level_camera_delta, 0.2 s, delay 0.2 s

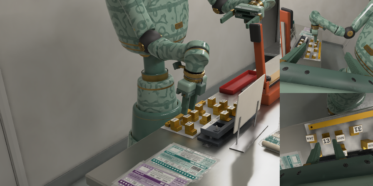R 123 551 1164, -15 98 13, 67 0 75, 34. L 354 329 1462, -73 25 -63, -66 -7 74, 110. Base. Camera 617, -3 38 92, 100 8 0

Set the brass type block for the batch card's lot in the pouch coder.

R497503502501500501500 L501500500
